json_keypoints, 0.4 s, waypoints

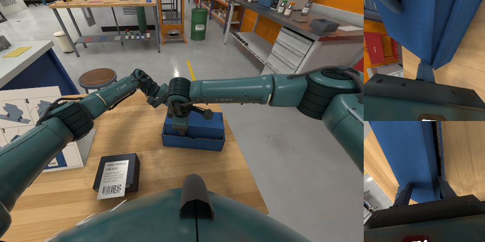R 486 28 110, 33 -2 -94, -94 3 -33, 64. L 615 69 70, -1 -70 -71, 3 71 -70, 0. Base. Head 4 47. Camera 108 5 530, 68 5 -73, 7 -100 0
{"right": {"points": [445.7, 30.6, 223.0, 525.1, 26.5, 123.9, 446.0, 29.3, 95.9]}, "left": {"points": [616.0, 153.8, 155.5, 615.2, 76.2, 63.4, 614.6, 62.1, 77.5]}, "base": [0.0, 0.0, 0.000], "head": [0.070, 0.819]}

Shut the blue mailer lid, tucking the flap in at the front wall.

{"right": {"points": [470.6, 28.8, 219.7, 518.7, 25.8, 102.3, 436.5, 28.9, 97.5]}, "left": {"points": [615.7, 154.7, 155.5, 614.8, 77.4, 63.2, 614.2, 62.9, 77.5]}, "base": [-0.1, 0.1, 0.000], "head": [0.060, 0.810]}
